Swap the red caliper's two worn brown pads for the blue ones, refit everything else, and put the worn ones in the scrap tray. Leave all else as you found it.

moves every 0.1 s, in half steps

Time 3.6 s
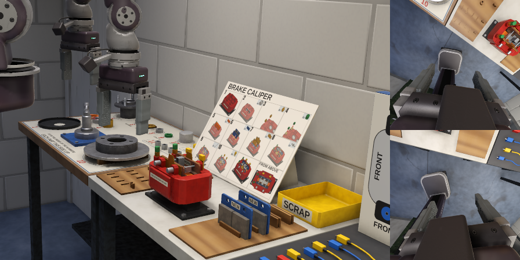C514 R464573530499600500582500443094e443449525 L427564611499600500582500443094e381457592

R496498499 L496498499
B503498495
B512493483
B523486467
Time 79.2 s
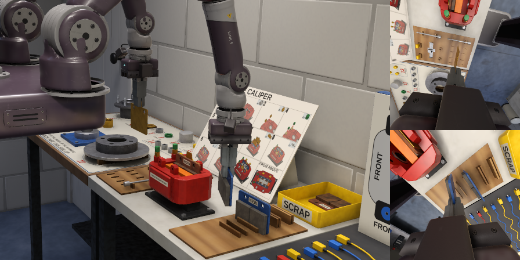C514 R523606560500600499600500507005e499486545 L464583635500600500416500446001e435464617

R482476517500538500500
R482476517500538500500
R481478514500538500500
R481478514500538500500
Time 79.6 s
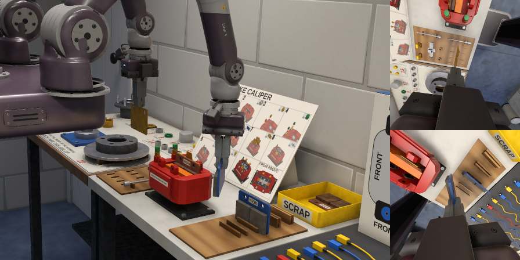C514 R519602563500600499598499479005e495482547 L464583635500600500416500446001e435464617

R481478514502538501500
R481478514502538501500
R481480514500538500500
R483480515500538500500
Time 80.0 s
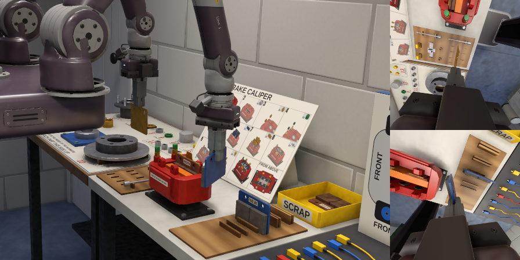C514 R516599567500600499588499452005e492479548 L464583635500600500416500446001e435464617

R482480517500538500500
R481480516500538500500
R480482513500538500500
R481482514502538501500
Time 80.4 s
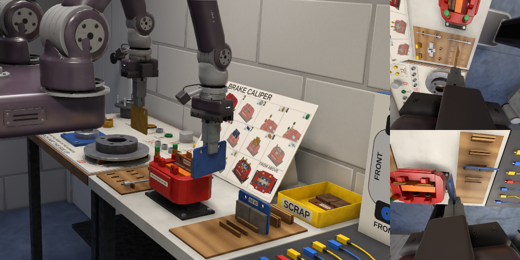C514 R512595570500600499571499430005e488477549 L464583635500600500416500446001e435464617

R481484514502538501500
R481484516500538500500
R481484516500538500500
R481486516500538500500
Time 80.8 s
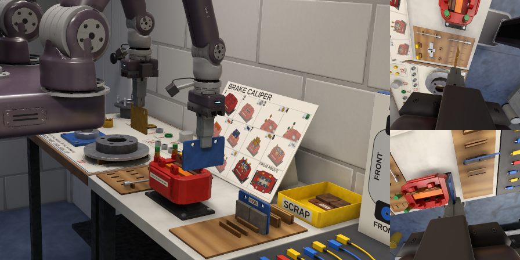C514 R508593574500600499548499413005e485475551 L464583635500600500416500446001e435464617

R481488514500538500500
R481488514500538500500
R481488514502538501500
R481488516502538501500
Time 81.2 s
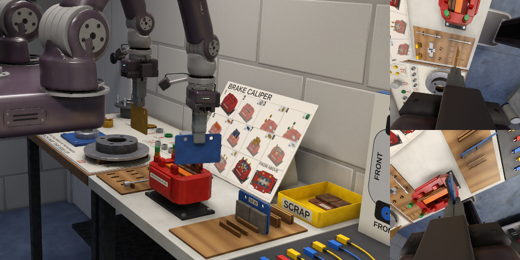C514 R505591577499600499522500402005e482473552 L464583635500600500416500446001e435464617

R481490516500538500500
R481490514501538498500
R481492514501538498500
R481492514500538500500
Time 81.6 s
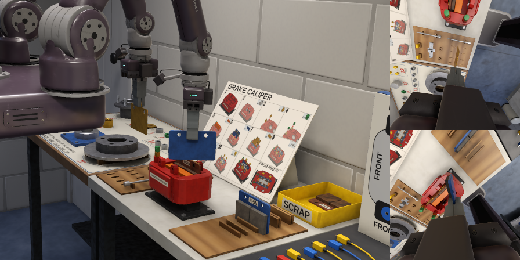C514 R501590581500600499494499400005e479473554 L464583635500600500416500446001e435464617

R481492514500538500500
R483494515502538501500
R483494515502538501500
R481496514500538500500
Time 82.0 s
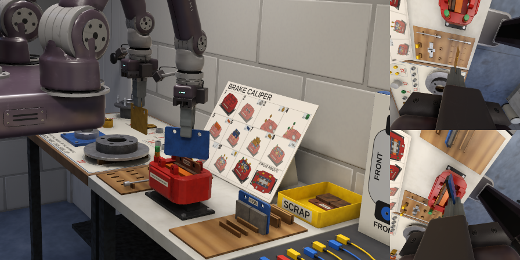C514 R498590584500600499466499406005e477473555 L464583635500600500416500446001e435464617

R481496514500538500500
R481496514500538500500
R483496515501538498500
R481496514501538498500
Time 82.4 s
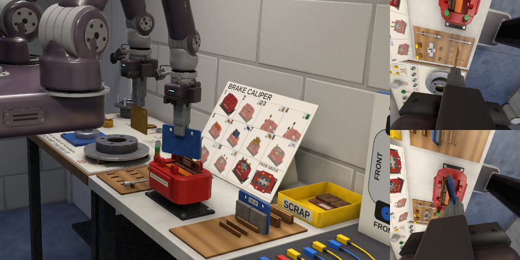C514 R494590587500600499441499419005e475473558 L464583635500600500416500446001e435464617

R481498514502536501500
R481498514502538501500
R483500515500536500500
R484502513500532500500
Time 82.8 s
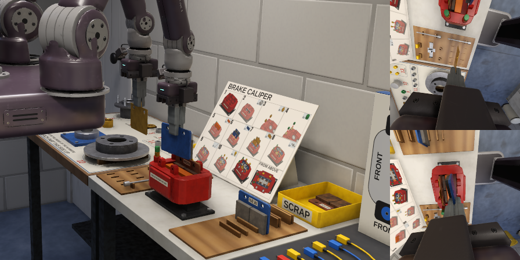C514 R491591591500600499422499438005e473474560 L464583635500600500416500446001e435464617

R486506507500524500500
R492510503501516498500
R495508502
R496502500502502501500
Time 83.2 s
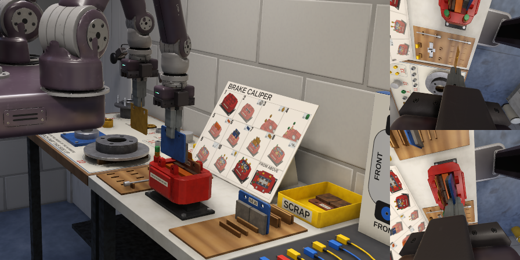C514 R489593592500600499416500446005e472476562 L464583635500600500416500446001e435464617

hold
hold
hold
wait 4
R499508497
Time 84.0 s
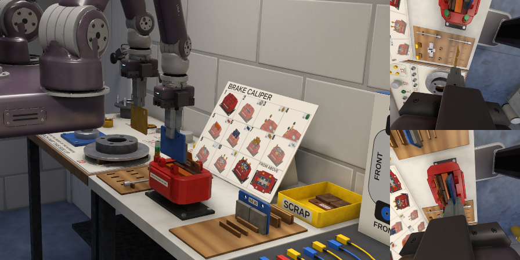C514 R489593592499600500416499446005e472476562 L464583635500600500416500446001e435464617

R499524497
R500532496
R501532498
R499526497
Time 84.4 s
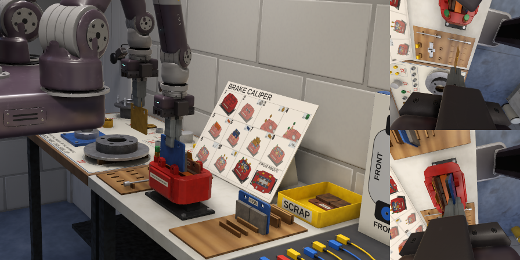C514 R489600592499600500416499446005e474481564 L464583635500600500416500446001e435464617

R499520497
R499518497
R499522497
R500528500
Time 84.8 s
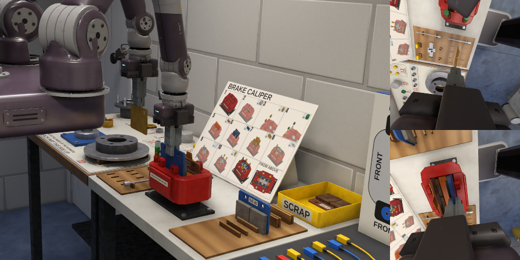C514 R489606592499600500416499446005e475485567 L463583635500600500416500446001e435464617

R499534497
R499534497
R499528497
R499514497
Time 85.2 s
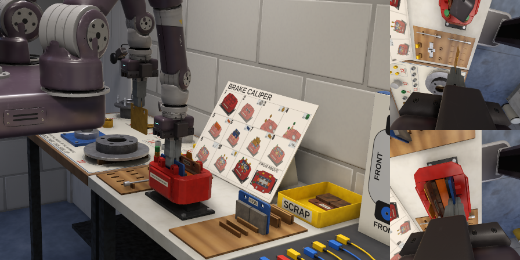C514 R489614592499600500416499446005e477492569 L464583635500600500416500446001e435464617

R498502499
hold
hold
R499500497500500500523
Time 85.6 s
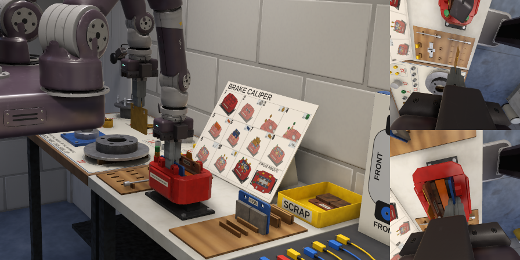C514 R489614592500600500416500446005e477492569 L464583635500600500416500446001e435464617

hold
hold
hold
R499496497
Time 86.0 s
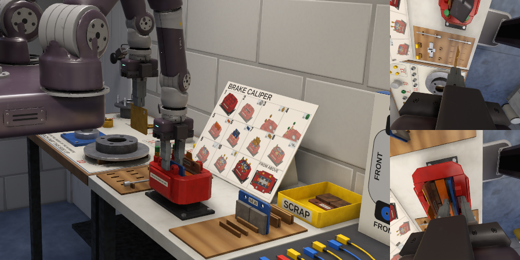C514 R489614592499600500416500446028e477492569 L464583635500600500416500446001e435464617

R499480497
R501464498
R503452493501494498500
R506448485500488500500
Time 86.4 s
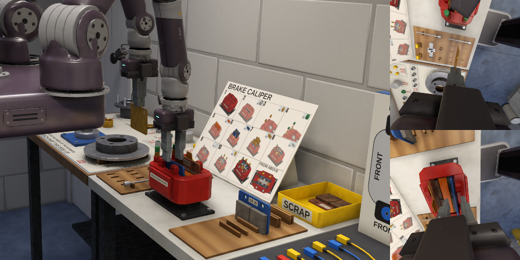C514 R490607591500600500417500444028e476487567 L464583635500600500416500446001e435464617

R513456479500480500500
R517470474500472500500
R520482467498466499500
R521488465498464499500
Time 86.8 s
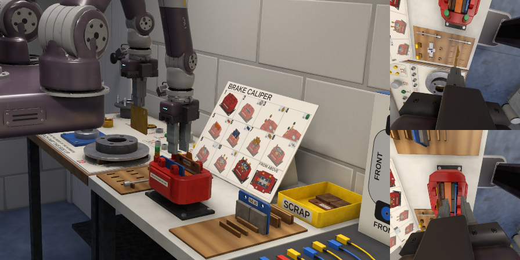C514 R493601586500600500431500428028e477481562 L464583635500600500416500446001e435464617

R521490463498462499500
R521492465500462500500 L500496496
R521494465500464500500 L507494481
R521496465498464499500 L519492464
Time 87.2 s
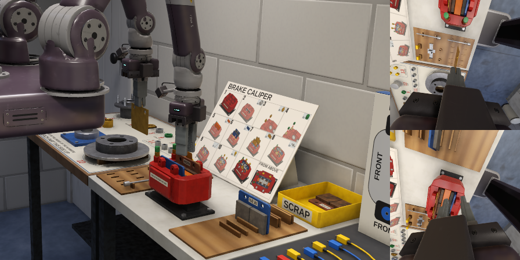C514 R498600579500600500453500412028e480479557 L465583633500600500416500446001e435464616

R521496465498462499500 L532488442
R521496465500462500500 L541484424
R521496465500462500500 L551482411
R521496465500464500500 L554480403
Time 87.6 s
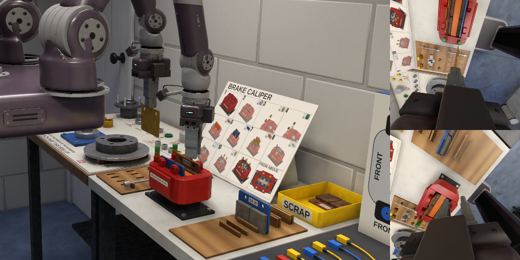C514 R503599572500600500479500402028e484478553 L474580617499600501416500446001e438463607

R520496467500464500500 L555482401
R520498467498462499500 L554486403
R520498467498462499500 L547494415
R519496469500462500500 L539502430
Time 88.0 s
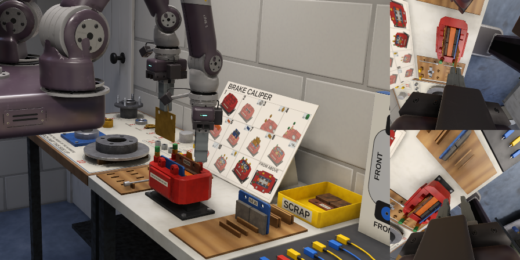C514 R507599565499600500507500400028e487477549 L485578598499600501416500446001e443464595

R519496469501464498500 L527522448
R520498467501464498500 L519542464
R520498467498464499500 L510548480
R518496466498464499500 L503542493
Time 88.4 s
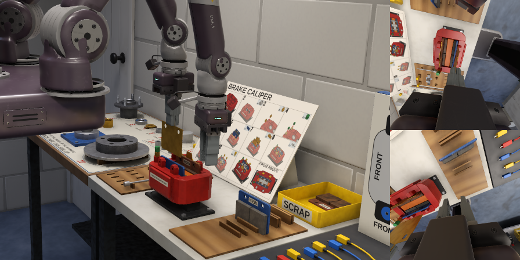C514 R512599558500600500533500406028e490477544 L489587591499600500416500446001e449470591

R516496470500464500500 L498524499
R516496472500468500500
R512496477498476499500
R508498486498484499500
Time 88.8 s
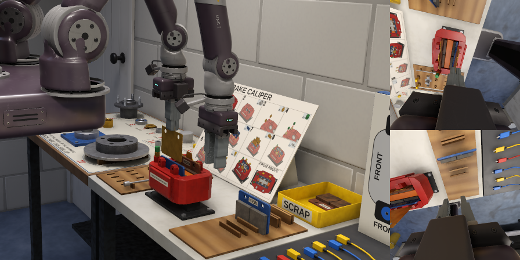C514 R515598553499600500552500414028e493476540 L489589591500600500416500446001e451472591

R502498494
R501498498
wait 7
L497498501
hold
hold
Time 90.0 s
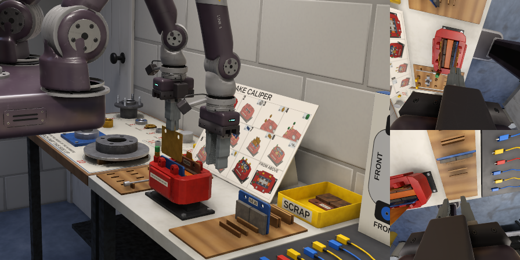C514 R516598552499600500553500415028e493476539 L489589592500600500416500446001e451472591

L496508500
L496518500
L497526501
L500530500
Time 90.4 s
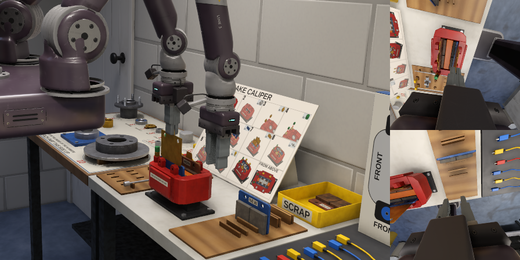C514 R516598552499600500553500415028e493476539 L489592592500600500416500446001e453474591

L497530501
L497528501
L497526501500500500500
L498526499
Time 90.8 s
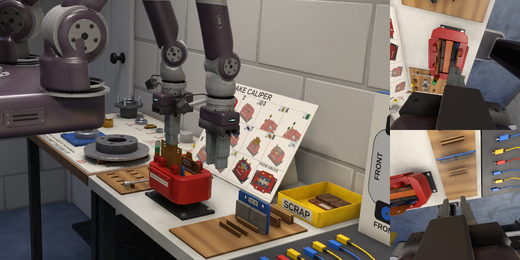C514 R516598552499600500553500415028e493476539 L489599592499600500416500446001e456479591

L498532499
L498538499
L497540501
L497534501
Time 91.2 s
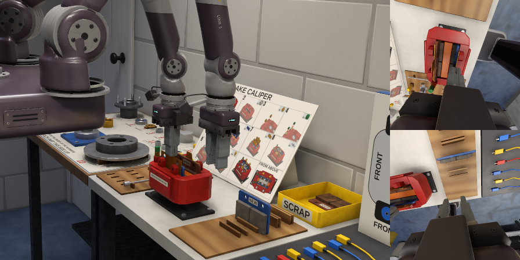C514 R516598552499600500553500415028e493476539 L488607592499600500416499446001e459486591

L498518499
hold
L497498501
L497498501
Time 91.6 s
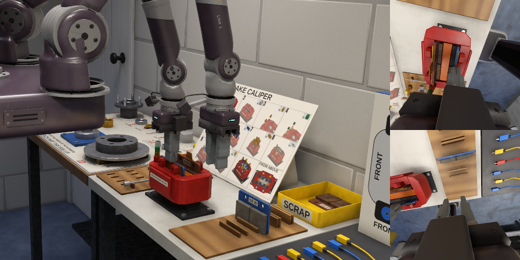C514 R516598552499600500553500415028e493476539 L488610592499600500416499446001e461488591

L497498501500500500527
hold
hold
hold
L498496499
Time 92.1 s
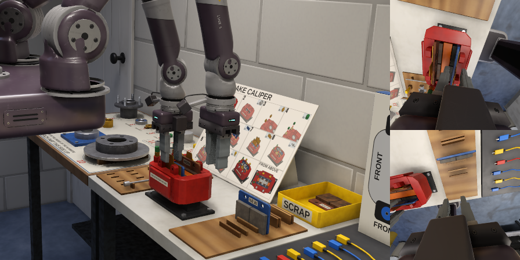C514 R516598552499600500553500415028e493476539 L489610592499600500416499446028e461488592

L498480499
L499460502
L508448507
L522448515
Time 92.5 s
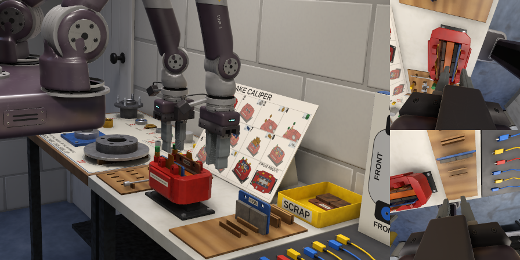C514 R516598552499600500553500415028e493476539 L490601593499600500416500446028e458483592

L541470527
L552496536500502500500
L542518530
L525526519
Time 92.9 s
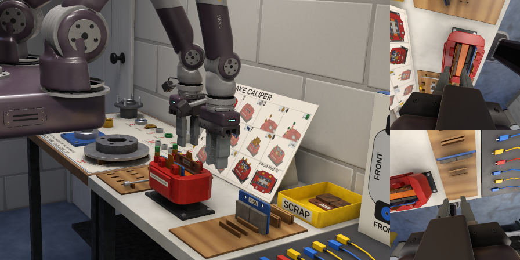C514 R516598552499600500553500415028e493477539 L499602599499600500415499447028e460485596

L509518506
hold
L498498499
hold
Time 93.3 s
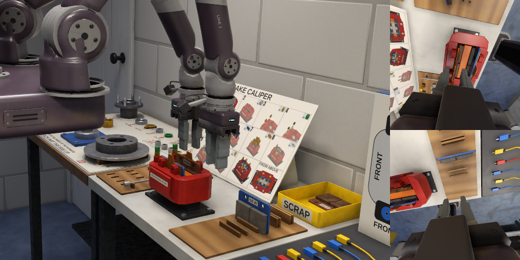C514 R516598552499600500553500415028e493476539 L500603599499600500415499447028e461487596

hold
hold
hold
hold
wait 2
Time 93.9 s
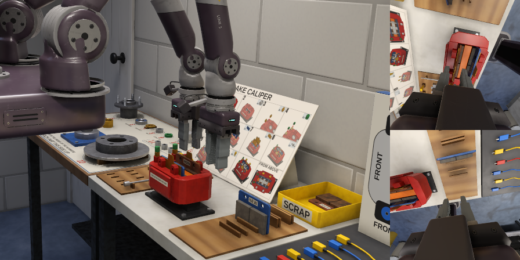C514 R516598552499600500553500415028e493476539 L500603599499600500415499447028e461487596

hold
L498512499
L496524499498498499500
L496528499
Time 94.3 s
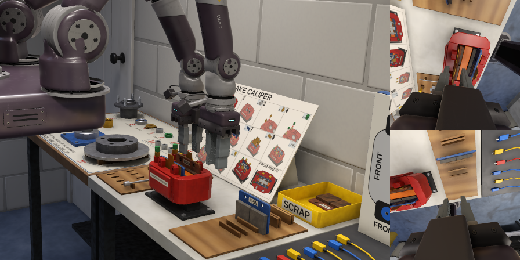C514 R516598552499600500553500415028e493476539 L500607599499600499416499446028e462489596

L496526500
L498516499
hold
hold
hold
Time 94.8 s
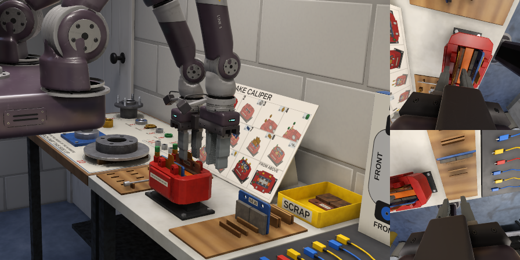C514 R516598552499600500553500415028e493476539 L500610599499600499416499446028e464492596

L497498501500500500472
hold
hold
hold
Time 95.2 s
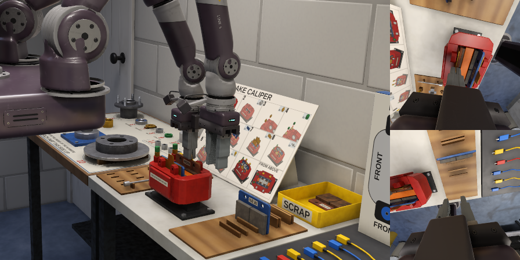C514 R516598552499600500553500415028e493476539 L500610599499600499416499446001e464492596

R496498505500496500500 L496488500
R494498510500490500500 L496472500
R490498520501482498500 L498452499
R487498527501474498500 L498436499
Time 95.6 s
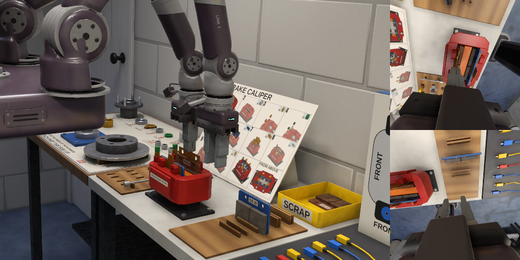C514 R515598555500600500561500421028e493477541 L500603599499600499416499446001e462488596

R484498534500468500500 L497426501
R484498539500464500500 L497422501
R484498539502462501500 L496424505
R482498538502462501500 L488432513
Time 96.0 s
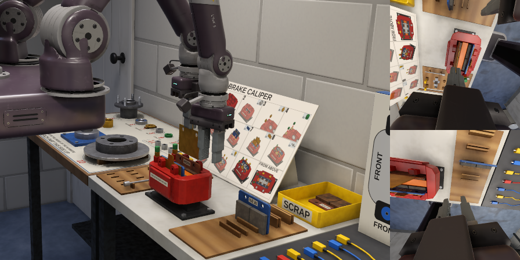C514 R512598563499600500580500440028e490477546 L500587600500600499416499446001e456477596

R483498536500462500500 L477442530
R485498537500462500500 L459452553
R484498539500462500500 L447466572
R484500539500462500500 L439480581
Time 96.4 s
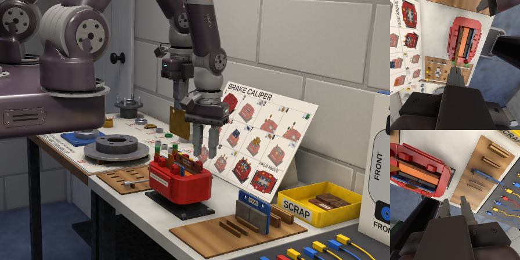C514 R509598571500600499593500464028e488478550 L492578611500600499416499446001e448469601

R484500539502462501500 L438494585502500501500
R485498537502462501500 L438506585
R486498535502462501500 L442514580
R484500534500462500500 L445520573
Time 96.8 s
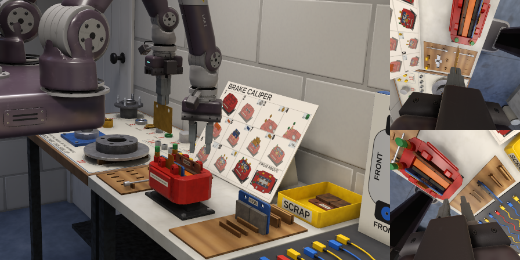C514 R506599579499600500600501492028e485479555 L479580629500600499416499446001e441466611

R485500537500462500500 L455520559
R484500539500462500500 L468516543
R485502537502464501500 L480510524
R485502537502464501500 L490502509
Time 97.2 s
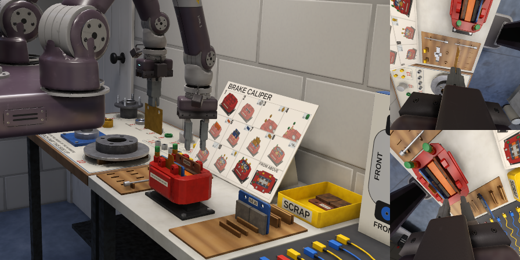C514 R503599587499600499598501519028e483481560 L474583637500600499416499446001e439468617

R485504537503462499500 L497498501
R485506537503462499500
R486512535502464501500
R487518532500468500500
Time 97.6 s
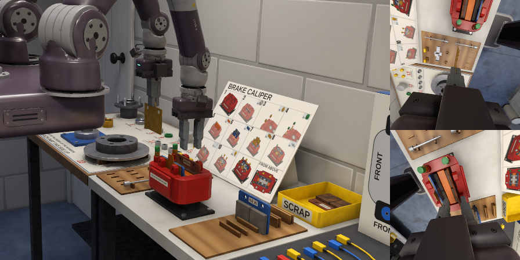C514 R500601595499600500589501545028e480485564 L474583637500600499416499446001e439468617

R490524524500476500500
R492528514500486500500
R496524505502492501500
hold
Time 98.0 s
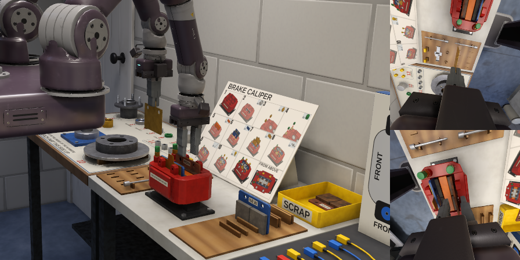C514 R499607599499600500584501554028e480490568 L474583637500600499416499446001e439468617

hold
hold
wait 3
L500498496
hold
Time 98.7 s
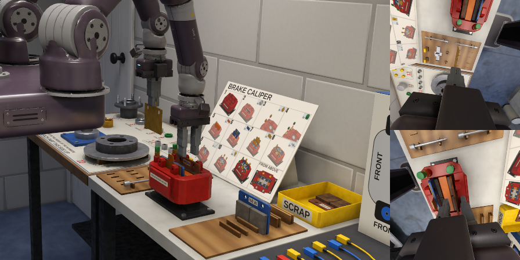C514 R499607598499600500584501554028e480490568 L474583637500600499416499446001e439468617

hold
hold
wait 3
R498514499499500497500
R498530499500502496500
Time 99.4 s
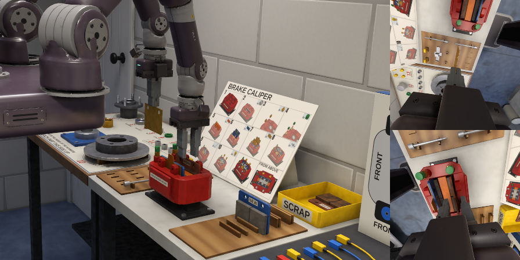C514 R499609599500600499584501554028e480491568 L474583637500600500416499446001e439468617

R498534499
R499528497
R499518497
hold
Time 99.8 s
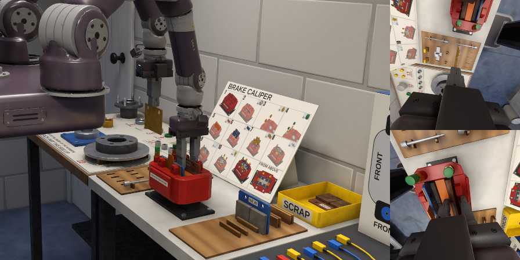C514 R499614599500600500585500553028e481496570 L474583637500600499416499446001e439468617

hold
hold
R499498497500500500472
hold
hold
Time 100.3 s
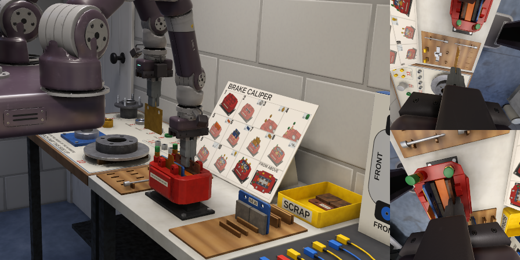C514 R499614599500600500585500553005e481496570 L474583637500600499416499446001e439468617

hold
R498488499
R498470499
R498446499
